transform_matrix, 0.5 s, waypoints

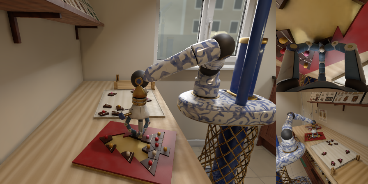R 480 279 22, 1 2 -100, 12 -99 -2, 17, tips 0 -17 132, 14 8 132, -14 8 132. Base. Camera 525 908 435, -6 -95 -32, -100 6 2
matrix: 0.993 0.117 0.013 0.480 0.117 -0.993 0.024 0.279 0.016 -0.022 -1.000 0.022; gripper: 0.017; thumb: 0.000 -0.017 0.132; index: 0.014 0.008 0.132; middle: -0.014 0.008 0.132
base: 0.000 0.000 0.000

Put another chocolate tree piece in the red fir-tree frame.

matrix: 0.917 0.398 0.009 0.516 0.398 -0.917 0.026 0.208 0.018 -0.021 -1.000 0.063; gripper: 0.019; thumb: 0.000 -0.018 0.132; index: 0.015 0.009 0.132
